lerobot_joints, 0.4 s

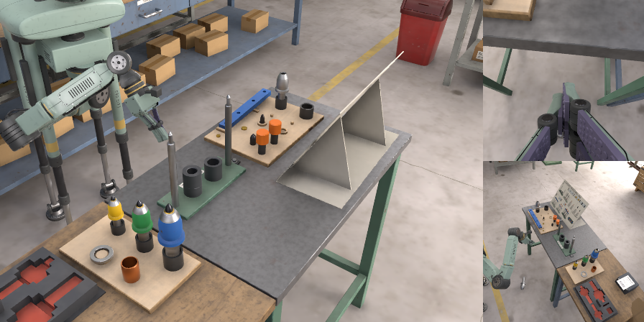R joints 60 94 -51 128 -87 94 45, 658 53 805, 52 22 -83, 40 -92 0, 0. Torso joints 365. Base. Camera 1809 -533 1633, -64 49 -59, 60 80 2
{"j1.pos": 60.3, "j2.pos": 93.7, "j3.pos": -51.0, "j4.pos": 127.9, "j5.pos": -87.3, "j6.pos": 94.4, "j7.pos": 45.0, "grip.pos": 0, "t1.pos": 364.6, "forward.pos": 0.0, "left.pos": 0.0, "turn_left.pos": 0.0}

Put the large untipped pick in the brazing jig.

{"j1.pos": 60.1, "j2.pos": 94.2, "j3.pos": -50.4, "j4.pos": 127.3, "j5.pos": -86.7, "j6.pos": 94.7, "j7.pos": 44.9, "grip.pos": 0, "t1.pos": 325.9, "forward.pos": 0.1, "left.pos": 0.0, "turn_left.pos": 0.0}
